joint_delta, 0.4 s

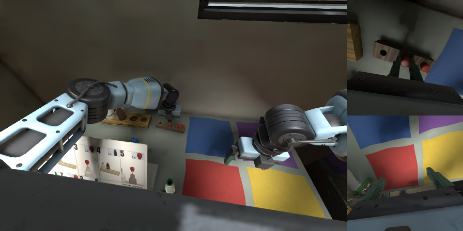R joints 126 49 -122 134 -91 69 -98, 330 -204 983, 0 0 -100, 0 -100 0, 110. L joints 98 8 -114 54 100 -65 44, 578 92 845, -1 -1 -100, -1 -100 1, 23. Torso joints 486. Base. Head 8 48. Camera 133 11 1407, 66 9 -74, 14 -99 0

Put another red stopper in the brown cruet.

L566528492564531474518478 B500500500
